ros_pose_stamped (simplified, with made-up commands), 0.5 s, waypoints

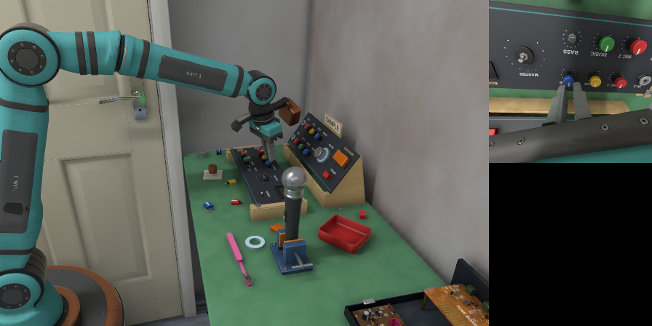R 732 328 82, 17 12 -98, -57 82 0, 11. Camera 730 -729 571, -7 90 -44, 100 7 -1
pose: {position: {x: 0.7322, y: 0.3283, z: 0.0817}, orientation: {x: -0.295, y: 0.950, z: 0.033, w: 0.100}}
gripper: {position: 0.0112}

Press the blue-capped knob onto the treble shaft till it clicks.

pose: {position: {x: 0.7324, y: 0.3287, z: 0.0735}, orientation: {x: -0.295, y: 0.950, z: 0.033, w: 0.100}}
gripper: {position: 0.0000}
